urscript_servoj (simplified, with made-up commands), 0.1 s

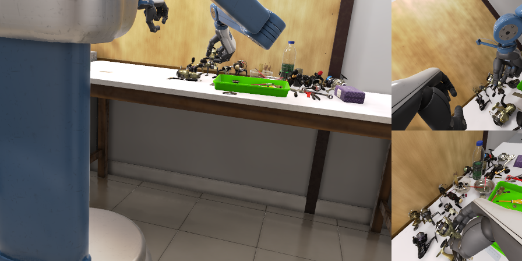R joints 53 37 -52 87 40 -72 118, 921 -222 873, 35 61 -71, 46 -77 -43, 23, tips 21 43 176, 33 87 178, 9 88 177, -15 61 79, -31 59 72. L joints 73 37 -87 120 3 -70 83, 777 7 995, 56 -14 -82, -79 19 -58, 16, tips 24 -40 154, 24 -93 157, 9 -62 105, -14 -58 94, -30 -56 84. Torso joints 351. Camera -987 -665 1040, 93 24 -28, 27 -96 8
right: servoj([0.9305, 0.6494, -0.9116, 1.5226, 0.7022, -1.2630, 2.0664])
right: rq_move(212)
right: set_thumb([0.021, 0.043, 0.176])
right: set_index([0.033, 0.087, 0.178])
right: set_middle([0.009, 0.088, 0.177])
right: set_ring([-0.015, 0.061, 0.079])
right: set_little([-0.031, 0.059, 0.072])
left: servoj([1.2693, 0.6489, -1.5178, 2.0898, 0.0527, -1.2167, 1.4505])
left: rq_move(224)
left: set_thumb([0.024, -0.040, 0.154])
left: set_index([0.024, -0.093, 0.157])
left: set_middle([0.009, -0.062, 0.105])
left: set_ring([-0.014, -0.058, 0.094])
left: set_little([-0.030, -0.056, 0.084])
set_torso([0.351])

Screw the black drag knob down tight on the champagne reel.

right: servoj([1.0011, 0.5962, -0.9389, 1.4309, 0.7625, -1.3925, 2.0369])
right: rq_move(241)
right: set_thumb([0.026, 0.077, 0.164])
right: set_index([0.030, 0.065, 0.169])
right: set_middle([0.009, 0.075, 0.172])
right: set_little([-0.030, 0.059, 0.072])
left: servoj([1.2282, 0.6734, -1.5371, 2.1328, -0.0914, -1.2607, 1.5098])
left: rq_move(225)
left: set_index([0.024, -0.093, 0.156])
left: set_middle([0.009, -0.062, 0.106])
